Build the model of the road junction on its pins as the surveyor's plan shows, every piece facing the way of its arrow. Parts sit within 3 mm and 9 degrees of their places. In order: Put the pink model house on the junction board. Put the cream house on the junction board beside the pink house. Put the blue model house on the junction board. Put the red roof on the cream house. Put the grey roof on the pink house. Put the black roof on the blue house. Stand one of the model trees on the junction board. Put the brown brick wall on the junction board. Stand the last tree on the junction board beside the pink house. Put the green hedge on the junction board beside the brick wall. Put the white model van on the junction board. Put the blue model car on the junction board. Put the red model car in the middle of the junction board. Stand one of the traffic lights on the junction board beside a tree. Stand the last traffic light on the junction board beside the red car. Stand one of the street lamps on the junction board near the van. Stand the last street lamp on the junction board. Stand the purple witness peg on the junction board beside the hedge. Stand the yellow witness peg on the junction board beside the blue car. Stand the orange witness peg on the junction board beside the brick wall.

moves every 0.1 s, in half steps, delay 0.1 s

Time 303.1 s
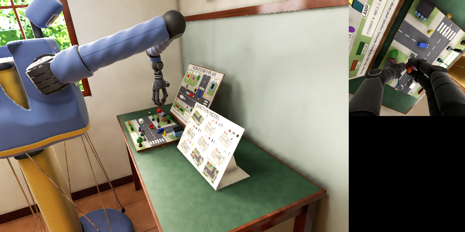C524 R460636601497600501435499424001t500487676i515512678m485510678e493510505

R392538562e470532598
R392540562500498500500e466536599
R394542562
R396542563500498500500
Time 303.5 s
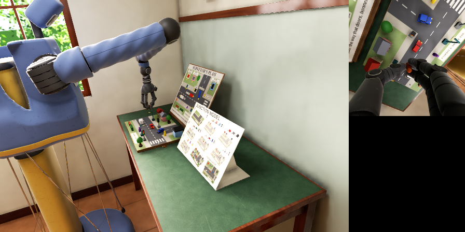C524 R438644614497600500436498423001t500487676i515512678m485510678e486517527

R396546561
R400550560498498500500
R405556557e446546589
R419556547
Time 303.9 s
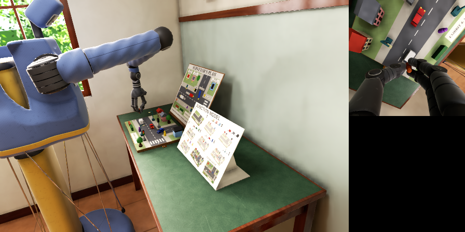C524 R417655627497600499437497423001t500487676i515512678m485510678e476527548

R438552537
R460540525
R475528513e493546513
R489512506e504536499
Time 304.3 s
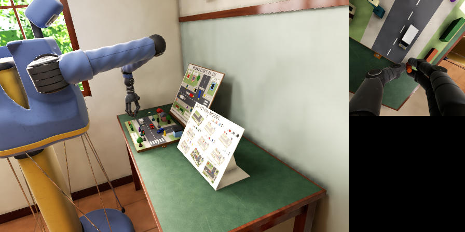C524 R403666636498600498437497423001t500487676i515512678m485510678e467535561

R494504499
hold
hold
hold
